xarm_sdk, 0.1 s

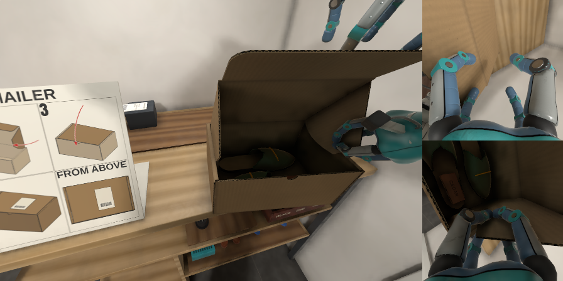R 509 -109 956, 54 52 -66, 82 -51 28, 2, tips 0 -9 122, 9 0 123, 0 7 122, -9 0 123. L 502 -55 1131, 42 13 -90, 36 88 30, 72, tips 0 42 124, 42 0 123, 0 -43 123, -42 0 123. Base. Head 24 36. Camera 156 36 1153, 74 33 -59, 41 -91 0
right.set_servo_cartesian([508.7, -108.6, 955.8, 157.3, -44.2, 74.4])
right.set_gripper_position(13)
right.move_thumb(0.0, -8.6, 121.6)
right.move_index(9.1, 0.0, 122.8)
right.move_middle(0.0, 6.7, 122.0)
right.move_ring(-8.6, 0.0, 122.8)
left.set_servo_cartesian([502.2, -55.1, 1131.3, 161.6, 18.9, 151.6])
left.set_gripper_position(488)
left.move_thumb(0.0, 42.4, 123.6)
left.move_index(41.8, 0.0, 123.3)
left.move_middle(0.0, -43.4, 122.5)
left.move_ring(-41.9, 0.0, 123.4)
base.move(0.0, 0.0, 0.0)
head.move(23.9, 36.0)

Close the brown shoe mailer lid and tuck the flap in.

right.set_servo_cartesian([510.5, -108.2, 959.6, 157.8, -44.8, 74.2])
right.set_gripper_position(0)
right.move_thumb(0.0, 11.2, 107.3)
right.move_index(-21.7, 4.0, 97.9)
right.move_middle(-1.0, -18.3, 103.1)
right.move_ring(19.5, 3.0, 101.8)
left.set_servo_cartesian([500.6, -52.9, 1122.6, 163.5, 16.2, 151.7])
left.set_gripper_position(506)
left.move_thumb(0.0, 42.5, 123.6)
left.move_index(42.2, 0.0, 123.3)
left.move_middle(0.0, -45.4, 123.8)
left.move_ring(-42.1, 0.0, 123.4)
